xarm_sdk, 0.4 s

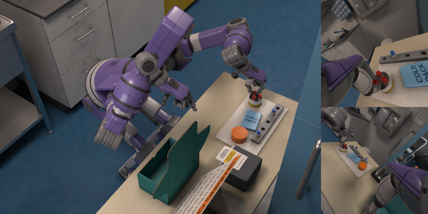R 449 -204 210, 0 0 -100, 94 34 0, 72, tips 15 -12 123, 16 106 124, 6 44 74, -10 40 66. L 586 150 61, 0 0 -100, -82 -58 0, 3, tips 15 -34 124, 16 -59 125, 7 -45 63, -10 -43 56. Base. Camera 1036 -1003 1275, -44 52 -73, 80 60 -6
right.set_servo_cartesian([448.9, -203.6, 209.8, -180.0, 0.2, 110.1])
right.set_gripper_position(637)
right.move_thumb(15.1, -12.2, 123.0)
right.move_index(15.6, 105.5, 123.8)
right.move_middle(5.9, 43.9, 73.9)
right.move_ring(-10.2, 39.8, 66.5)
left.set_servo_cartesian([586.2, 150.2, 61.4, -180.0, 0.1, -54.7])
left.set_gripper_position(23)
left.move_thumb(15.4, -34.2, 123.8)
left.move_index(15.7, -58.6, 125.5)
left.move_middle(6.7, -45.1, 63.0)
left.move_ring(-10.0, -42.7, 55.8)
base.move(0.0, 0.0, 0.0)

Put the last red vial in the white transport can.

right.set_servo_cartesian([449.1, -203.6, 210.0, -180.0, 0.2, 110.1])
right.set_gripper_position(636)
right.move_thumb(14.9, -12.0, 123.1)
right.move_index(15.8, 105.6, 124.2)
right.move_middle(6.0, 43.9, 73.8)
right.move_ring(-10.2, 39.8, 66.4)
left.set_servo_cartesian([586.1, 150.2, 59.5, -180.0, 0.1, -54.7])
left.set_gripper_position(51)
left.move_thumb(15.2, -31.4, 123.9)
left.move_index(15.5, -61.6, 125.8)
left.move_ring(-10.0, -42.3, 56.0)
base.move(-0.2, 0.0, 0.0)
